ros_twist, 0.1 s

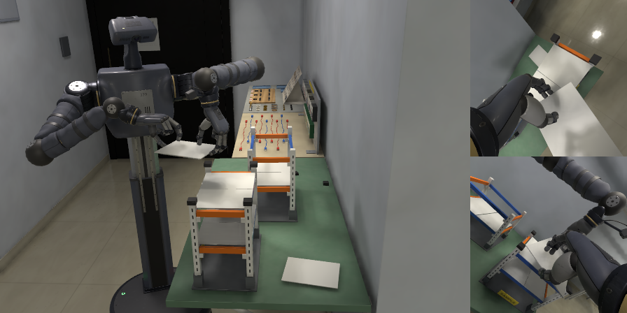R 435 90 428, 19 41 -89, 13 89 44, 40, tips 15 19 124, 24 74 125, 6 74 125, -10 40 66, -21 39 60. L 545 197 431, -27 -38 -88, -59 -66 47, 40, tips 15 -19 124, 24 -74 125, 6 -74 125, -10 -40 66, -21 -39 60. Base. Camera 1859 -28 903, -91 22 -36, 25 97 -4

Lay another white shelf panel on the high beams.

right_twist: {linear: {x: -0.001, y: 0.001, z: 0.003}, angular: {x: 0.00, y: 0.00, z: 0.00}}
right_gripper: {position: 0.026}
right_thumb: {thumb_x: 0.000, thumb_y: 0.000, thumb_z: 0.000}
right_index: {index_x: 0.000, index_y: 0.000, index_z: 0.000}
right_middle: {middle_x: 0.000, middle_y: 0.000, middle_z: 0.000}
right_ring: {ring_x: 0.000, ring_y: 0.000, ring_z: 0.000}
right_little: {little_x: 0.000, little_y: 0.000, little_z: 0.000}
left_twist: {linear: {x: 0.000, y: 0.000, z: 0.000}, angular: {x: 0.00, y: 0.00, z: 0.00}}
left_gripper: {position: 0.025}
left_thumb: {thumb_x: 0.000, thumb_y: 0.000, thumb_z: 0.000}
left_index: {index_x: 0.000, index_y: 0.000, index_z: 0.000}
left_middle: {middle_x: 0.000, middle_y: 0.000, middle_z: 0.000}
left_ring: {ring_x: 0.000, ring_y: 0.000, ring_z: 0.000}
left_little: {little_x: 0.000, little_y: 0.000, little_z: 0.000}
cmd_vel: {linear: {x: 0.007, y: 0.000}, angular: {z: 0.18}}
